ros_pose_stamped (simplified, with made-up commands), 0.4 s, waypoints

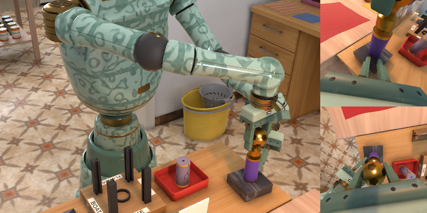R 606 -31 169, 0 -1 -100, -22 -98 1, 54. L 595 9 50, 20 -78 -59, -97 -25 0, 20. Base. Camera 986 -872 816, -56 64 -52, 75 66 1
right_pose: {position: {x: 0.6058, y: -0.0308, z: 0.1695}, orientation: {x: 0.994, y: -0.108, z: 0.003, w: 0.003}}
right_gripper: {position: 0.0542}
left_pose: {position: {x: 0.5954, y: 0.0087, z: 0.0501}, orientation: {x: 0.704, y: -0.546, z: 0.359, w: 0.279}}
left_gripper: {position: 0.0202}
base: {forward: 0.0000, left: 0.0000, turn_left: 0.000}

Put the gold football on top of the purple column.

right_pose: {position: {x: 0.6065, y: -0.0306, z: 0.1652}, orientation: {x: 0.994, y: -0.108, z: 0.002, w: 0.004}}
right_gripper: {position: 0.0440}
left_pose: {position: {x: 0.5936, y: 0.0095, z: 0.0397}, orientation: {x: 0.708, y: -0.549, z: 0.349, w: 0.275}}
base: {forward: 0.0000, left: 0.0001, turn_left: 0.000}
